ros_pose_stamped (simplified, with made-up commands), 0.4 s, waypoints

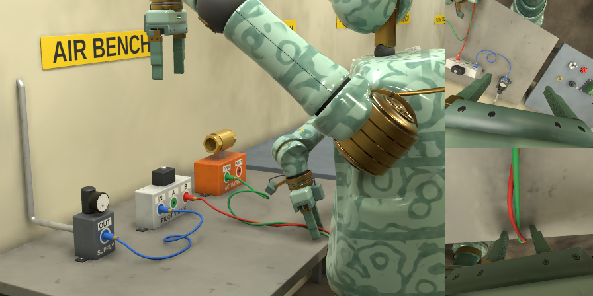R 217 -314 878, -34 0 -94, -1 -100 0, 45. L 482 -4 1304, 0 0 -100, 0 100 0, 110. Base. Camera 7 1237 1434, 27 -94 -22, -96 -28 -1
right_pose: {position: {x: 0.2168, y: -0.3143, z: 0.8775}, orientation: {x: 0.985, y: -0.006, z: -0.174, w: 0.000}}
right_gripper: {position: 0.0454}
left_pose: {position: {x: 0.4819, y: -0.0036, z: 1.3035}, orientation: {x: 0.000, y: 1.000, z: 0.001, w: 0.001}}
left_gripper: {position: 0.1100}
base: {forward: 0.0000, left: 0.0000, turn_left: 0.000}

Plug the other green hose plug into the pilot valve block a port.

right_pose: {position: {x: 0.2165, y: -0.3149, z: 0.8776}, orientation: {x: 0.985, y: -0.006, z: -0.173, w: 0.000}}
right_gripper: {position: 0.0054}
left_pose: {position: {x: 0.4818, y: -0.0034, z: 1.3035}, orientation: {x: 0.000, y: 1.000, z: 0.001, w: 0.001}}
